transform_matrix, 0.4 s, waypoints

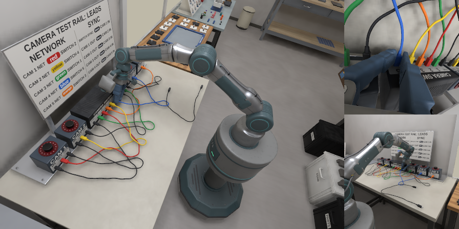R 747 -152 50, 16 34 -93, 35 86 38, 13. Base. Camera 615 606 842, -16 -65 -74, -98 5 17
matrix: -0.922 0.351 0.162 0.747 0.386 0.857 0.341 -0.152 -0.019 0.377 -0.926 0.050; gripper: 0.013
base: 0.000 0.000 0.000

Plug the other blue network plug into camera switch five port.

matrix: -0.922 0.350 0.164 0.748 0.386 0.860 0.334 -0.153 -0.024 0.372 -0.928 0.051; gripper: 0.028
